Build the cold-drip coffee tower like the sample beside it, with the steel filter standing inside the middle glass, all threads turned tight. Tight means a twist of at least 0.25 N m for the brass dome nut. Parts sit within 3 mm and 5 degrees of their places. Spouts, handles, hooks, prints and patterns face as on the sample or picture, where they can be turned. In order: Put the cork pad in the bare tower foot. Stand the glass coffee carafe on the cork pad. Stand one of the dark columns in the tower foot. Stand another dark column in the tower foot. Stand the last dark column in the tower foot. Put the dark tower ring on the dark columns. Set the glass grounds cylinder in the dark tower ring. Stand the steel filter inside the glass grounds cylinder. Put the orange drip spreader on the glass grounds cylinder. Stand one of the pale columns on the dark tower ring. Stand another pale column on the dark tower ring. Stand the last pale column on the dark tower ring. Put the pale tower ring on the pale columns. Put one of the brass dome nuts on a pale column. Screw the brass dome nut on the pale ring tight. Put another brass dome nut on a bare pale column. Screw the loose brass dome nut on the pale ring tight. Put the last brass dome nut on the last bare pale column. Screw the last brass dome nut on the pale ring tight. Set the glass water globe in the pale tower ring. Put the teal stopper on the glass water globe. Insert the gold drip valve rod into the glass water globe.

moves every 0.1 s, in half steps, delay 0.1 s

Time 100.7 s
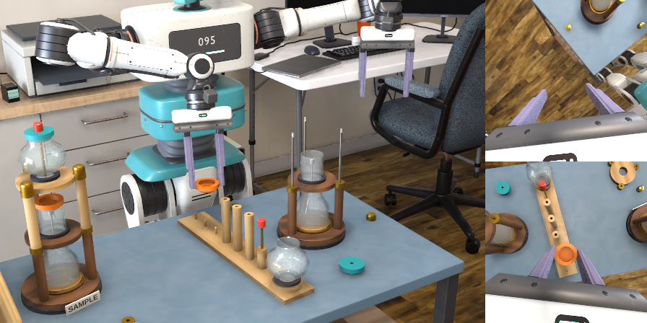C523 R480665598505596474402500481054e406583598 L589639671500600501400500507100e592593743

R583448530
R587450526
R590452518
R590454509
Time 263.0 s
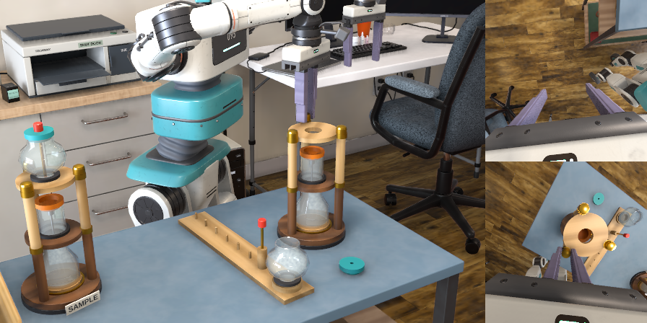C523 R534635618500600500432500427023e467575585 L588639756500600501415500447100e549593815

R500502500500604500500
R500502500500606500500
R500502500500606500500
R500500500500606500500e496480510
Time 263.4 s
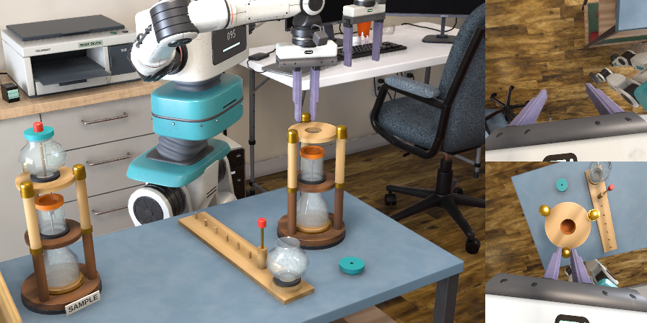C523 R534635618500600500400500498023e466571587 L588639756500600501415500447100e549593815

R500500500500596500500
R500500500500578500500
R500500500500552500500
R500498500500524500500
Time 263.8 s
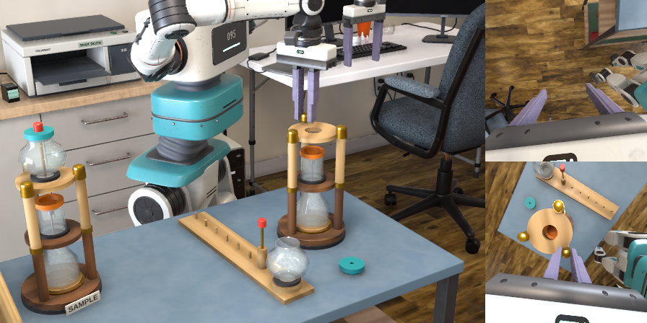C523 R534635618500600500423500564023e465567588 L588639756500600501415500447100e549593815

hold
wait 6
R500496500500500500510
hold
hold
